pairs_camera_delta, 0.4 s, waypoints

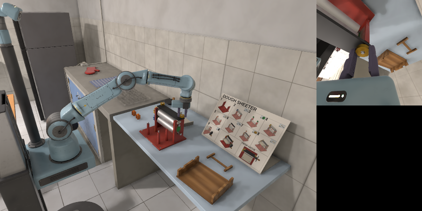R 154 55 1188, -1 90 43, 100 4 -5, 27. Base. Camera 752, 1 -90 -44

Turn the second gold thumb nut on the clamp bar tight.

position x=-1 y=+0 z=-5 rotation rx=-0.4 ry=+18.3 rz=+8.0 grip=-27 | base forward=+0 left=+0 turn_left=+0.0
